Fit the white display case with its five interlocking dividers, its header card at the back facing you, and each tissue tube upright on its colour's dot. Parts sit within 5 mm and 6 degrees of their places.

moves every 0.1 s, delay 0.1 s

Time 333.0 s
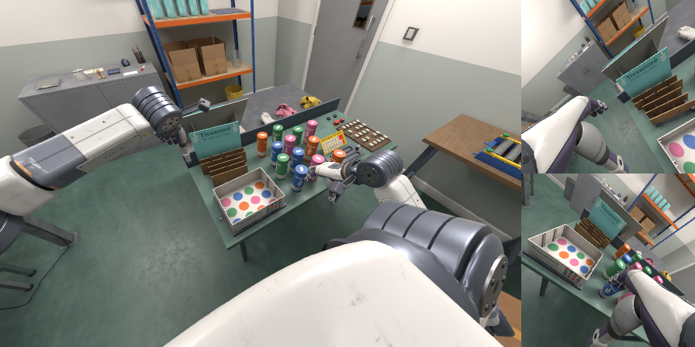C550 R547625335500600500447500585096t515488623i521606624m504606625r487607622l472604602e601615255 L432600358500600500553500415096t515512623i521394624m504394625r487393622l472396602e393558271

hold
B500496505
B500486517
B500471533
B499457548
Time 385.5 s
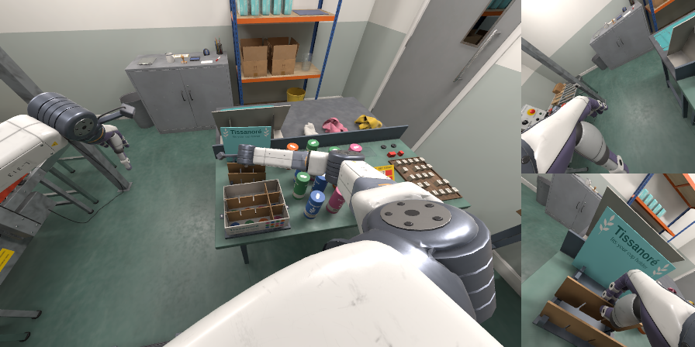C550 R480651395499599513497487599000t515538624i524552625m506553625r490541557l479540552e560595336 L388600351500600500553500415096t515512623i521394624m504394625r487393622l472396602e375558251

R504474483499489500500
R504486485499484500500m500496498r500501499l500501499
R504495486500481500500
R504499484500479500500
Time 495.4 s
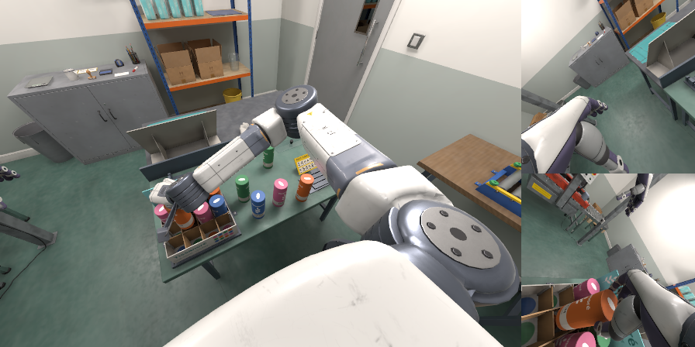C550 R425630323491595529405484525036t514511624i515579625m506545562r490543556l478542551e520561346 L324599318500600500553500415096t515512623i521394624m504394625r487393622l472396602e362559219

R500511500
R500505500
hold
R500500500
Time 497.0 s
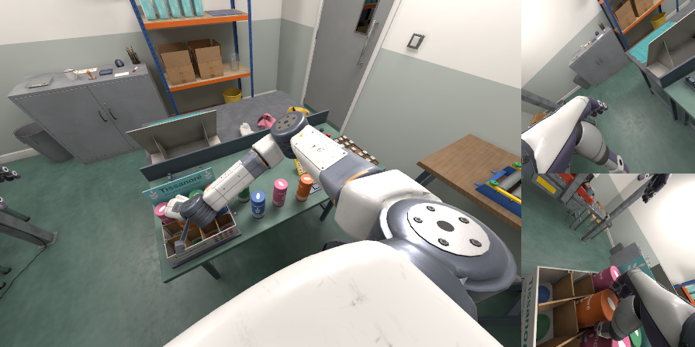C550 R425651324491595529404484525036t514511624i515579625m506545562r490543556l478542551e518575343 L324600318500600500553500415096t515512623i521394624m504394625r487393622l472396602e361559219

Rt500497500i500503500
R500500500t500495500i500505500
hold
Rt501499500i500504500m500499502r500499502l500499501
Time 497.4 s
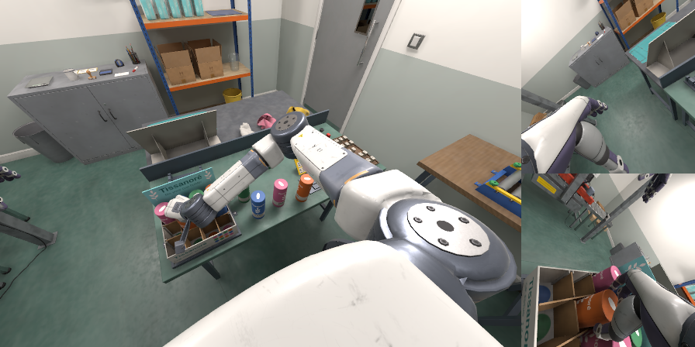C550 R425652323491595529404484525043t514506624i515584625m506545562r490543556l478542551e518575343 L324600318500600500553500415096t515512623i521394624m504394625r487393622l472396602e362559218

Rm500499507r500498504l501498503
R501492500m500498507r500497505l501498506
R502479499m500499507r500499506l500499504
R509469506t500496500i500505500m500500505
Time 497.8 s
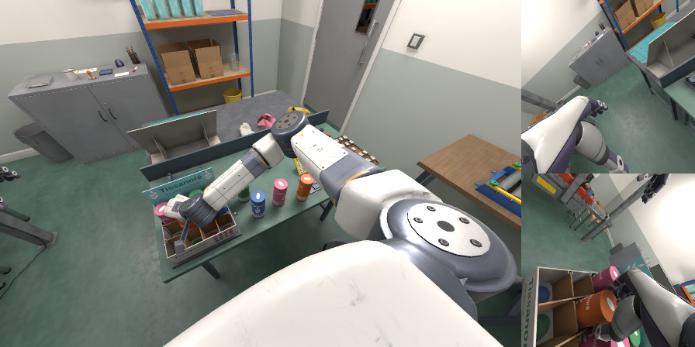C550 R426648323491595529404484525043t515507624i515586625m506543570r490540561l478540556e519573343 L324600318500600500553500415096t515512623i521394624m504394625r487393622l472396602e362559218

R522468520m500501504r500501503l500500502e529471512
R534471533t500496500r500500502e544468513
R539473539r500500502e551470510
R540474540l501500501e554472506
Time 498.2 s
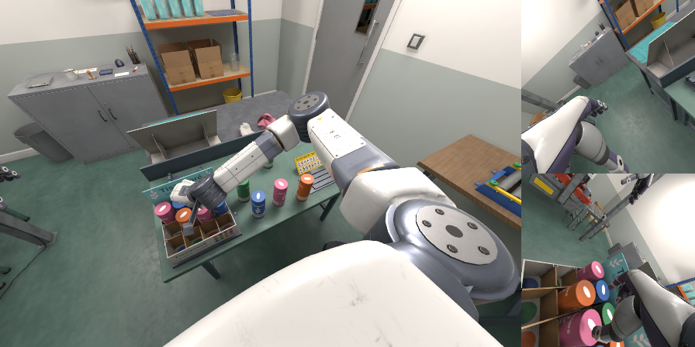C550 R437636334491595530404483525050t515503624i515591625m506544574r490541565l478540558e534561348 L324600318500600500553500415096t515512623i521394624m504394625r487393622l472396602e362559219

R539475539r500499501e553474502
R539475539l500500501e552475497
R539475539l500499501e551473494
R539478541e546476490
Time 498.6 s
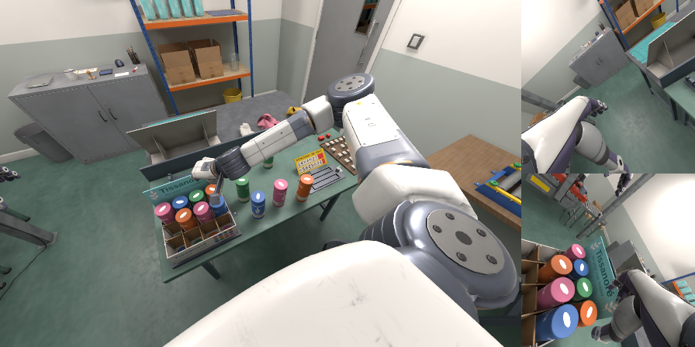C550 R453627349491595529404483525050t515502624i515591625m506544574r490540566l478539559e555552347 L324601318500600500553500415096t515512623i521394624m504394625r487393622l472396602e362559218

R539481543e544479488
R538486544e539483487
R537488547e535486487
R538495548e530499488
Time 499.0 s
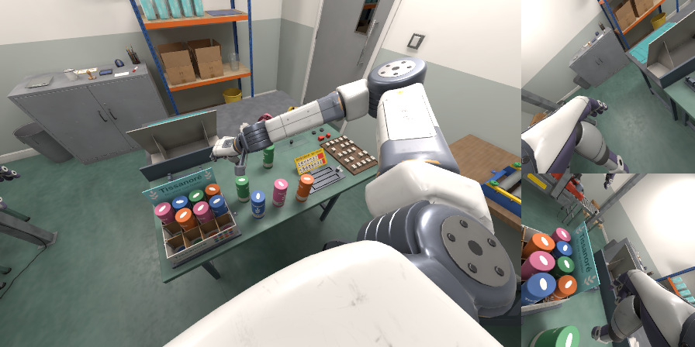C550 R468620367491595529404483524050t515502624i515591625m506544574r490540566l479539559e571544342 L324600318500600500553500415096t515512623i521394624m504394625r487393622l472396602e362559218

R536497549e527505489
R536500550e522510491
R536500551e519512492
R536500550e514512494
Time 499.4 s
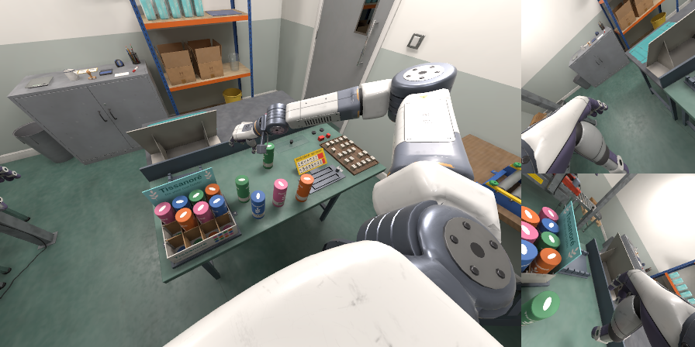C550 R483619387491595529405484525050t515502624i515591625m506544574r490540566l479539559e581547338 L324600318500600500553500415096t515512623i521394624m504394625r487393622l472396602e362559218

R535500549
R535500549
R535500550501500500500
R534505548
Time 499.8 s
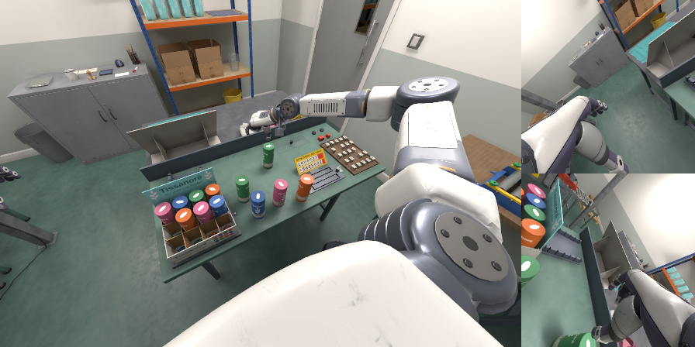C550 R497619407491595529405483525050t515502624i515591625m506544574r490540566l479539559e584553337 L324600318500600500553500415096t515512623i521394624m504394625r487393622l472396602e362559219

R533511546
R525525535
R514542520e485524507
R504550507e486524505
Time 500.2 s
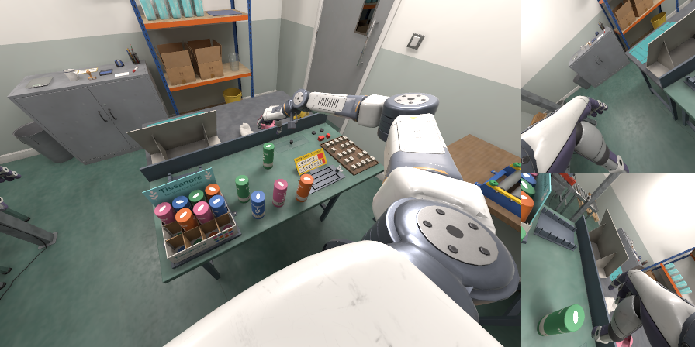C550 R507628421491595529405483525050t515502624i515591625m506544574r490540566l479539559e579562339 L324600318500600500553500415096t515512623i521394624m504394625r487393622l472396602e361559218

R501544501e490523502
R500529499e494516500
R500515499e496509501
Re498502501
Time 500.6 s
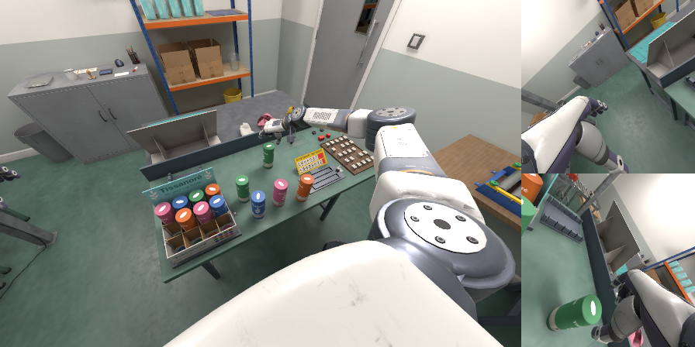C550 R508641421491595530405483525050t515502624i515591625m506544574r490540566l479539559e576569339 L324600318500600500553500415096t515512623i521394624m504394625r487393622l472396602e362559218

hold
hold
hold
R500511499
R499522498
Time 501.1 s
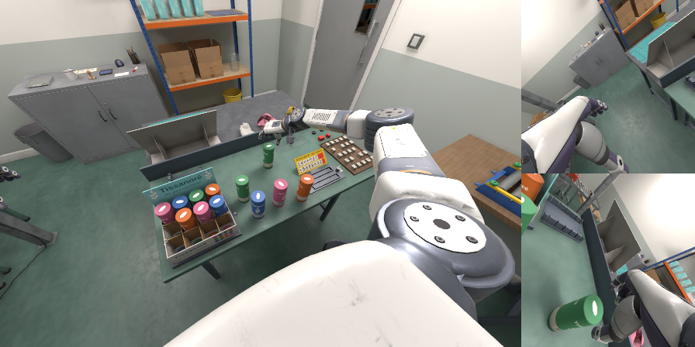C550 R508642421491595530405483525050t515502624i515591625m506544574r490540566l479539559e576569340 L324600318500600500553500415096t515512623i521394624m504394625r487393622l472396602e362559219

R499528498499500500500
R499524500
R500516500
hold
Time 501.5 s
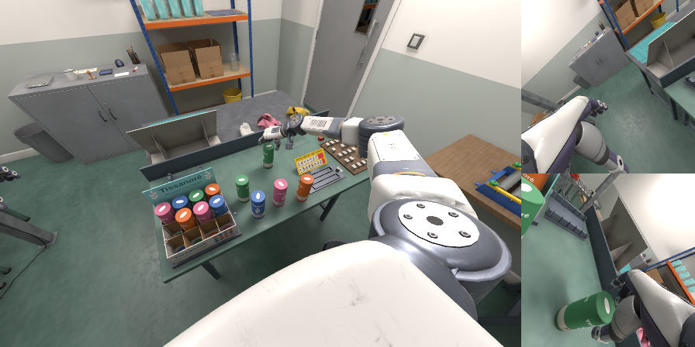C550 R507652420491595529405484525050t515502624i515591625m506544574r490540566l479539559e573575339 L324600318500600500553500415096t515512623i521394624m504394625r487393622l472396602e362559218

hold
Rt500506500i500493500
Rt500512500i500487500
Ri500488500
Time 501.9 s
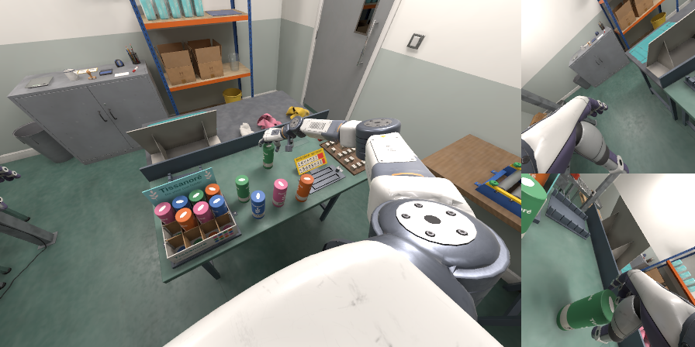C550 R507652420491595529405484525045t515505624i515587625m506544574r490540566l479539559e573576339 L324600318500600500553500415096t515512623i521394624m504394625r487393622l472396602e362559219

Rt500509500i500495500
Rt501501500
R500500500t501505500i501493500m500500499r500500499l500501499
Rt501509499i502488499m500500497r500500497l501500497
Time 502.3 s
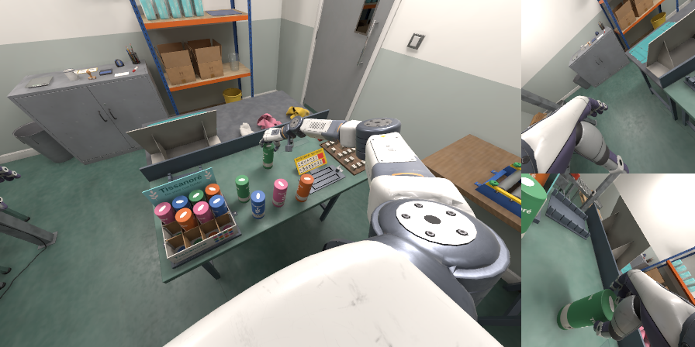C550 R507652420491595529405484525037t515511625i514582625m506544574r490540566l479539559e573576339 L324600318500600500553500415096t515512623i521394624m504394625r487393622l472396602e362559219

Rt500510499l501500497
Rt500512499i501487499m500500497r500500497l501501497
Rm500500497r500500497l501500498
Rt500512499m500500497r500500497l500500498
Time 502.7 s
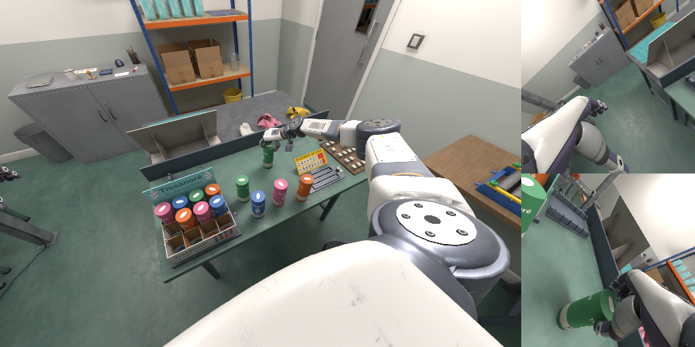C550 R507652420491595529405484525035t515511624i515579626m506544570r490540562l479540556e573576339 L324600318500600500553500415096t515512623i521394624m504394625r487393622l472396602e362559218

Rm500500497r500500497l500500498
hold
Rm500500497r500501497l500501498
hold
Rm500500497l500501498
R500493500m500501498r499501499
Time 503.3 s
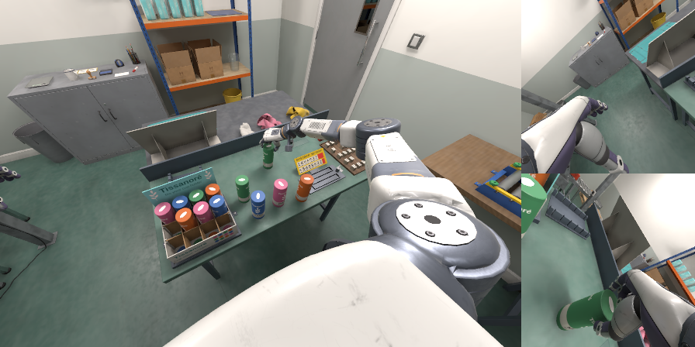C550 R507652420491595529405484525035t515511624i515579626m506544565r491541558l479540552e573576339 L324600318500600500553500415096t515512623i521394624m504394625r487393622l472396602e362559219

R500479500
R500461501e511474501
R500447500m500500499r500502499l500501499e514466500
R500440500e514466499
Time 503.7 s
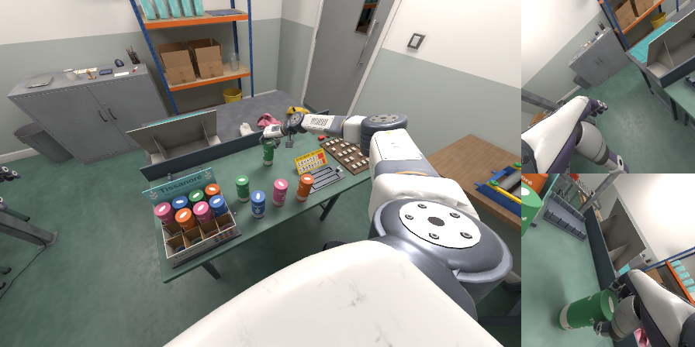C550 R507642420491595529405484525036t515511624i515579626m506545563r490541557l478541551e577567339 L324600318500600500553500415096t515512623i521394624m504394625r487393622l472396602e362559218

R500439499e514468496
R500438500e511470497
R499438500
R493448491
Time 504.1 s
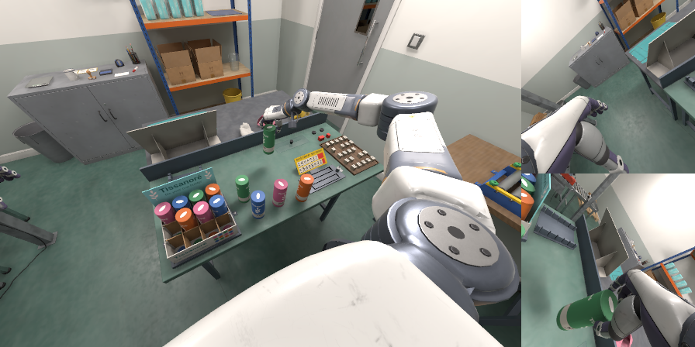C550 R507618420491595530405483525036t515511624i515579626m507545562r490543556l478542550e581555338 L324600318500600500553500415096t515512623i521394624m504394625r487393622l472396602e362559218

R482465474
R472482460
R466493453e508485494
R464498451e503486497
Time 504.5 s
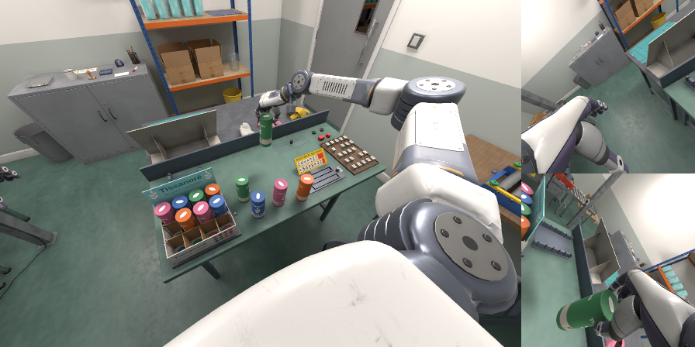C550 R500605410491595530405484525036t515511624i515579626m507545562r490543556l478542550e585549335 L324600318500600500553500415096t515512623i521394624m504394625r487393622l472396602e362559219

R464500450e499487499
R464500449e496489501
R464500449
R464499450
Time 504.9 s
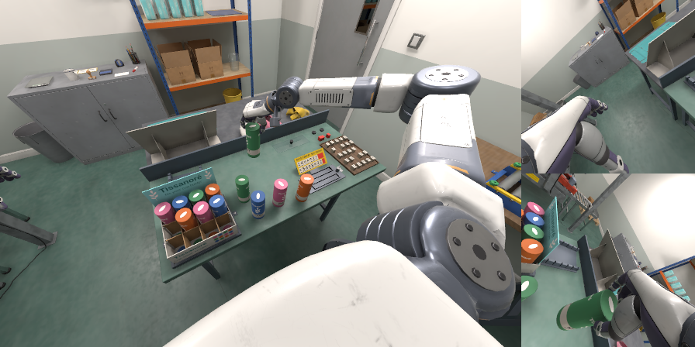C550 R485605390491595530404484525036t515511624i515579626m507545562r490543556l478542550e584544336 L324600318500600500553500415096t515512623i521394624m504394625r487393622l472396602e362559218

R465500451
R464500451
R463500452e474498512
R461500453e467498514
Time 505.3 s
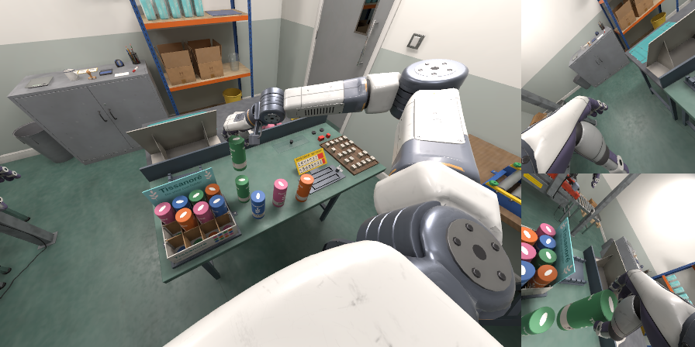C550 R471605370491595529404484525036t515511624i515579626m507545562r490543556l478542550e576544340 L324600318500600500553500415096t515512623i521394624m504394625r487393622l472396602e362559219

R459500454e461499515
R457500456e454498514
R456500458e448499512
R455499460e446499510
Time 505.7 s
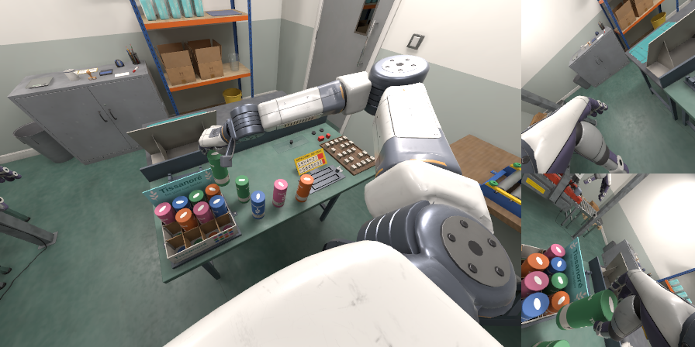C550 R454605352491595529405484525036t515511624i515579626m507545562r490543556l478542550e559543345 L324600318500600500553500415096t515512623i521394624m504394625r487393622l472396602e362559219

R454499461e443500507
R453500460e439500503
R454500459e439502499
R454499460e439500494
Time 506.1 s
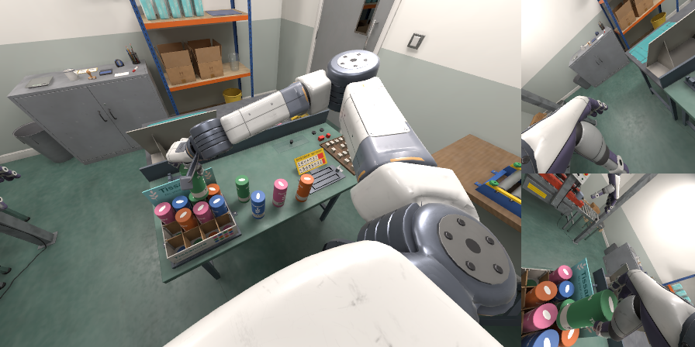C550 R436605336491595529405484525036t515511624i515579626m507545562r490543556l478542550e535543347 L324600318500600500553500415096t515512623i521394624m504394625r487393622l472396602e362559218

R454500460e440500490
R455503462e443504487
R457509462e445509484
R467524471e455519485
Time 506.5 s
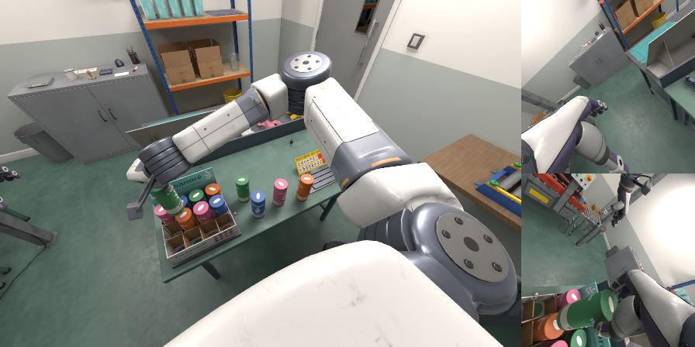C550 R417606321491595529405484525036t515511624i515579626m507545562r490543556l478542550e512544342 L324600318500600500553500415096t515512623i521394624m504394625r487393622l472396602e362559219

R483542484e473528491
R495550496500500501500e489533497
R501544500e495529498 Le500501500
R502529501
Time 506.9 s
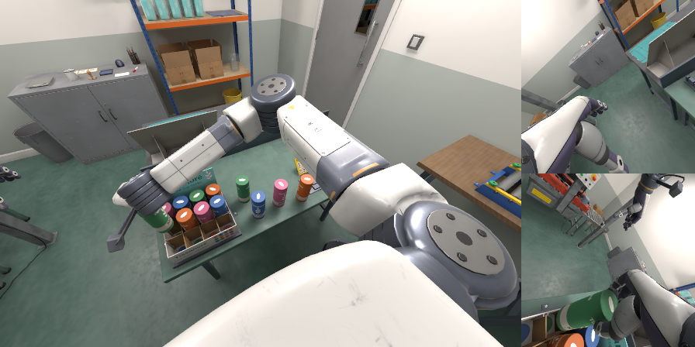C550 R410622315491595529405484525036t515511624i515579626m507545562r490543556l478542550e504556340 L324600318500600500553500415096t515512623i521394624m504394625r487393622l472396602e362559219

R501514500
hold
hold
hold
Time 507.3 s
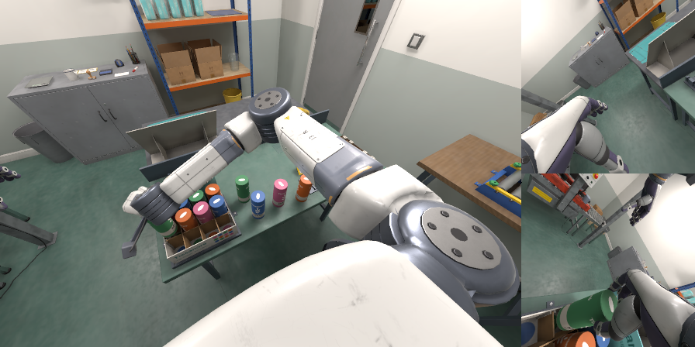C550 R411627315491595529405483525036t515511624i515579626m507545562r490543556l478542550e504558340 L324600318500600500553500415096t515512623i521394624m504394625r487393622l472396602e362559219

Rt502513499i501488498
hold
hold
hold
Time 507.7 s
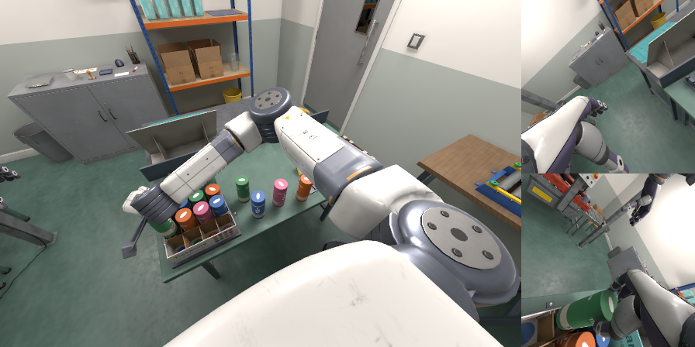C550 R411627315491595529405483525036t516511625i515579625m507545562r490543556l478542550e504558340 L324600318500600500553500415096t515512623i521394624m504394625r487393622l472396602e362559218

R501505502500500499500t500513499
R502511505
R502516505
R501516502
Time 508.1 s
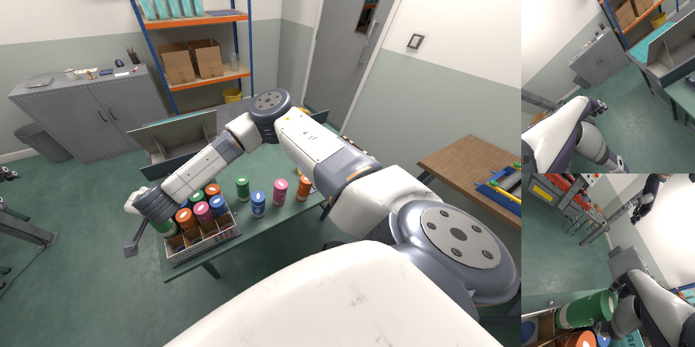C550 R411630316492595529405484525036t516511625i515579625m507545562r490543556l478542550e505561340 L324600318500600500553500415096t515512623i521394624m504394625r487393622l472396602e362559219

R501511500
Rt499513499
hold
R500500500
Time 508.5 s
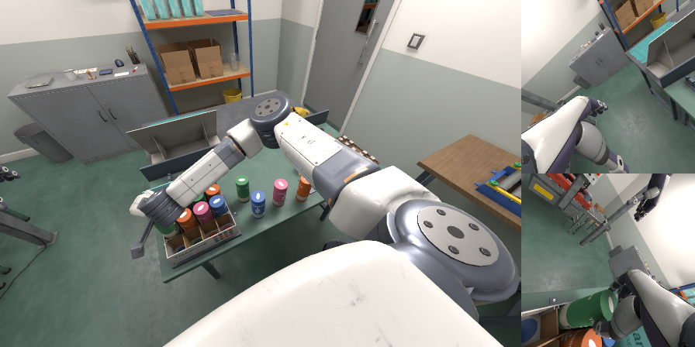C550 R411634316492595529404484525036t516511625i515579625m507545562r490543556l478542550e505563340 L324600318500600500553500415096t515512623i521394624m504394625r487393622l472396602e362559219

hold
hold
R500512500e497505498
R500525500e497513497
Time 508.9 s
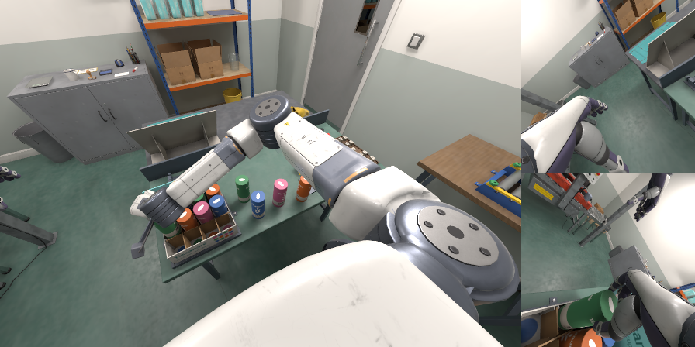C550 R411634316492595529405484525036t515511625i515579625m507545562r490543556l478542550e504563339 L324600318500600500553500415096t515512623i521394624m504394625r487393622l472396602e362559218

R500535499
R500535499
R500530500
R500521500
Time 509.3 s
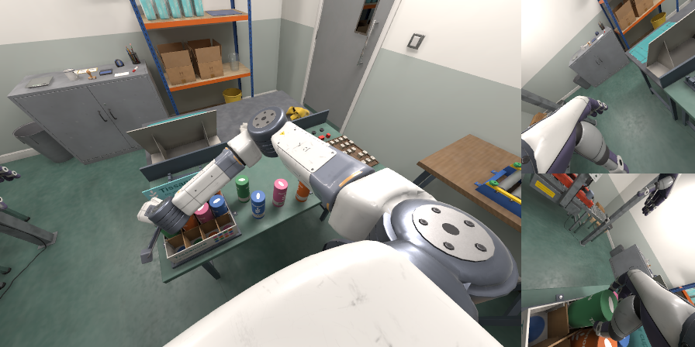C550 R411647316492595529404484525036t515511625i515579625m507545562r490543556l478542550e503572337 L324600318500600500553500415096t515512623i521394624m504394625r487393622l472396602e362559218

R500512500
Rt500510499i501491499
Rt500503500i500497500
R501500500t500499500i500501500
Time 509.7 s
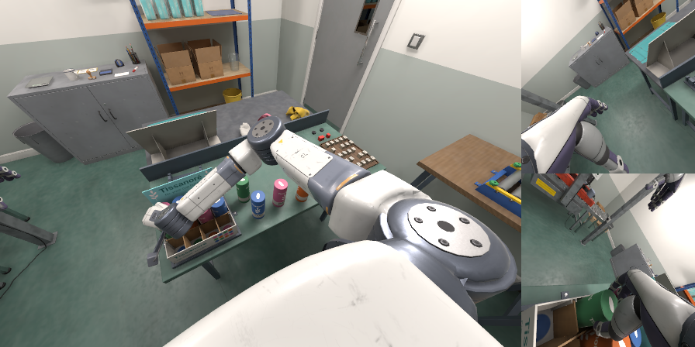C550 R411651316492595529405484525036t515511624i515580625m507545562r490543556l478542550e503575337 L324600318500600500553500415096t515512623i521394624m504394625r487393622l472396602e362559219

Rt500497500i500503500
Rt500495500i500504500
hold
Rt500498500
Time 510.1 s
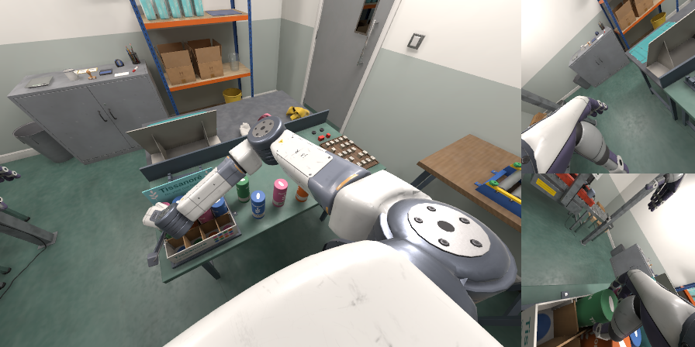C550 R411651316492595529405484525043t515506625i515584625m507545562r490543556l478542550e503575337 L324600318500600500553500415096t515512623i521394624m504394625r487393622l472396602e362559219

Rt500501500i500502500m500499504r500499504l500499503
R500493500i500502500m500499506e498492501
R502480499m500500507r500497504l501498506e500483504
R513472503499500500500t500495500i500506500m500500506r500499505l500499503
R531475511498500500500t500495500m500500505r500499505l501498503
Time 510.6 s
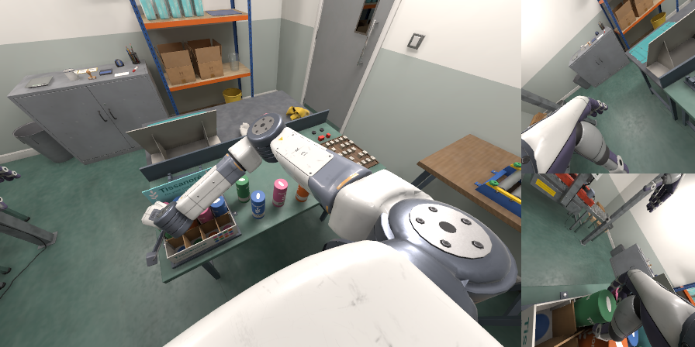C550 R412646316491595529405484525043t515507624i515586625m507544569r490541561l478540555e505569339 L324600318500600500553500415096t515512623i521394624m504394625r487393622l472396602e362559218

R546481520498500500500m500499504r500500504l501499503e547483521
R553485523498500501500e556485520
R555488524497500501500e559484516
R554489523r500500501l500500501e562486512
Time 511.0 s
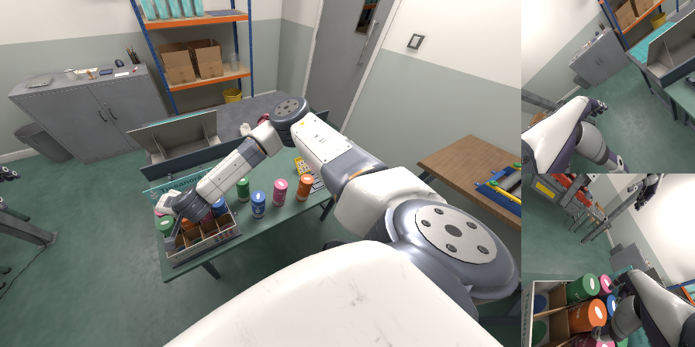C550 R430639323490596527405483525050t515502625i515591625m506543574r490540565l479539559e526563346 L324600318500600500553500415096t515512623i521394624m504394625r487393622l472396602e361559218

R553488523498500500500e563485507
R553488522497500500500e566484502
R554487523497500501500e566482496
R554488523497501501500
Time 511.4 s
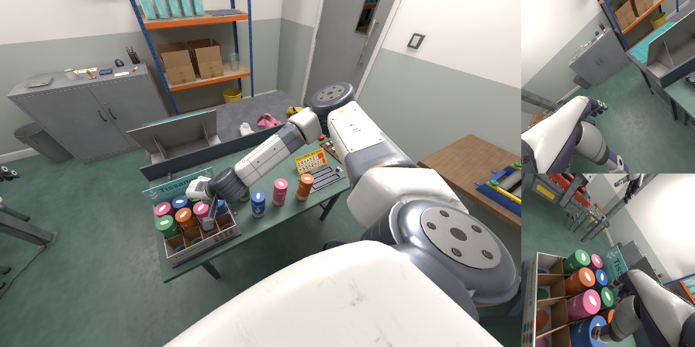C550 R452634332490597523405484526050t515502625i515591625m506543574r490540566l479539559e553557347 L324600318500600500553500415096t515512623i521394624m504394625r487393622l472396602e362559219

R554488523
R553488523498500500500
R553488524498500500500
R553488524497500500500e566495466
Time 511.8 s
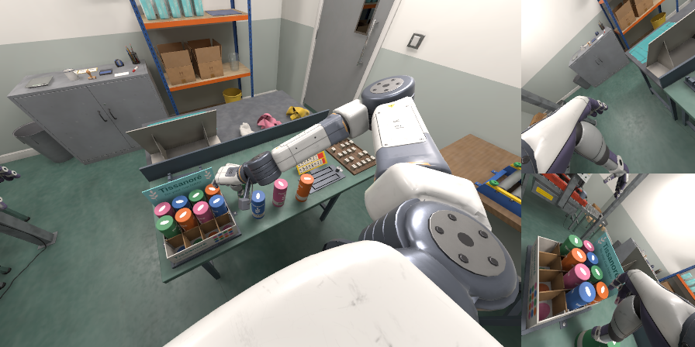C550 R473629341488597521405483527050t515502625i515591625m506543574r490540566l479539559e579552339 L324600318500600500553500415096t515512623i521394624m504394625r487393622l472396602e362559218

R554488523497500500500e564504459
R554488523497500501500e560509454
R554488523498500501500e551511453
R553487524498500501500
